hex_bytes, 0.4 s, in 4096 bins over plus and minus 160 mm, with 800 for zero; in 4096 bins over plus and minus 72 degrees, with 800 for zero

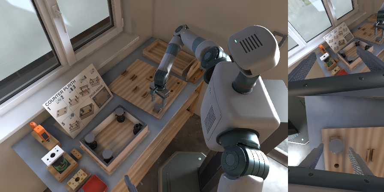R 99 1115 822, -1 100 0, -70 -1 71, 78. L -116 658 165, -41 41 82, 91 21 35, 128. Base. Camera 1205, 0 78 62, 100 0 0

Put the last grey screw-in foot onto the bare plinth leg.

7EF7FD8A18157FE7FE647800800800800800800000800800800
